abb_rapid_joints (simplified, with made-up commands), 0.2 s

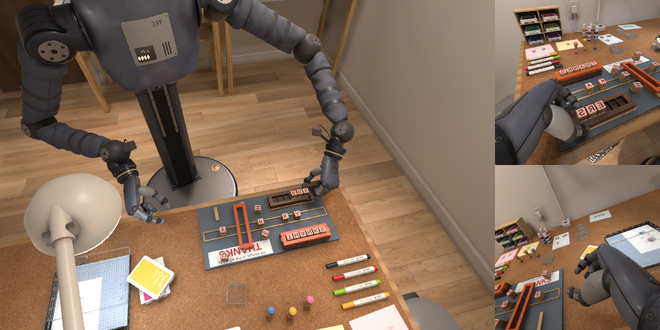R joints -18 31 -25 128 -22 -46 113, 439 -149 124, 54 61 -58, 75 -66 0, 15, tips 15 26 124, 15 67 125, 6 43 74, -10 40 66, -21 39 60. L joints 37 54 -58 70 120 -40 -31, 543 288 45, -17 -53 -83, -94 35 -3, 18, tips 15 -22 125, 15 -68 126, 7 -43 72, -10 -41 63, -22 -39 56. Torso joints 733. Base. Camera 864 -123 811, -53 30 -79, 49 87 0
T_ROB_R: MoveAbsJ [-17.9,31.3,-24.8,128.2,-21.6,-45.8,113.3], v10, fine, tool0;
T_ROB_R: g_MoveTo 14.6;
T_ROB_R: Set_thumb [14.8,25.7,124.4];
T_ROB_R: Set_index [15.1,67.2,125.1];
T_ROB_R: Set_middle [6.2,43.5,74.2];
T_ROB_R: Set_ring [-9.9,40.2,66.1];
T_ROB_R: Set_little [-21.4,38.9,59.7];
T_ROB_L: MoveAbsJ [36.6,54.0,-58.4,70.5,120.5,-40.3,-30.9], v10, fine, tool0;
T_ROB_L: g_MoveTo 18.5;
T_ROB_L: Set_thumb [14.8,-22.0,124.9];
T_ROB_L: Set_index [15.5,-67.7,125.7];
T_ROB_L: Set_middle [6.5,-43.2,71.8];
T_ROB_L: Set_ring [-9.9,-40.8,62.8];
T_ROB_L: Set_little [-21.8,-39.3,55.7];
Set_torso [733.4];
Set_base [0.0,0.0,0.0];

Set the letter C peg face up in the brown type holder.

T_ROB_R: g_MoveTo 14.3;
T_ROB_R: Set_thumb [14.7,26.1,124.1];
T_ROB_R: Set_index [14.8,67.7,125.2];
T_ROB_R: Set_middle [6.1,43.4,74.2];
T_ROB_R: Set_ring [-9.9,40.2,65.8];
T_ROB_R: Set_little [-21.0,39.7,59.0];
T_ROB_L: MoveAbsJ [36.7,54.0,-58.5,70.6,120.3,-40.2,-30.6], v10, fine, tool0;
T_ROB_L: g_MoveTo 15.1;
T_ROB_L: Set_thumb [15.1,-25.4,124.8];
T_ROB_L: Set_index [15.8,-67.5,125.7];
T_ROB_L: Set_middle [6.5,-43.1,73.5];
T_ROB_L: Set_ring [-9.9,-40.7,64.4];
T_ROB_L: Set_little [-20.8,-39.3,57.7];
